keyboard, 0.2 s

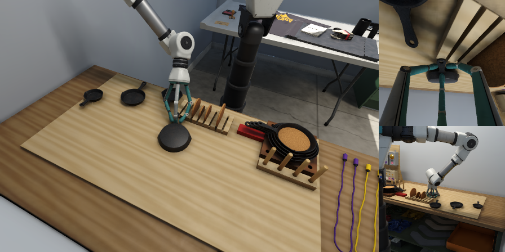R -22 559 546, -4 80 -60, 84 -30 -46, 25, tips 0 -19 200, 16 10 199, -16 9 200. Base. Camera 596, 4 73 68, 100 -6 0

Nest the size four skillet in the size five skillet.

> x10 thumb 0 6 0 index -4 -3 0 middle 4 -3 0
